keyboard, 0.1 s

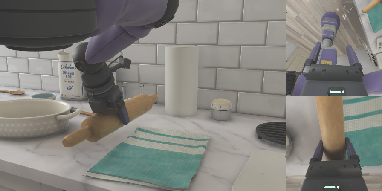R -74 212 699, 22 87 45, 89 1 -45, 55. L -264 -3 434, 0 100 0, 95 0 31, 68. Camera 290, 0 22 98, 100 1 0

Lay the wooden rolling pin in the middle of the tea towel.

R> d17 f2 s15 x10
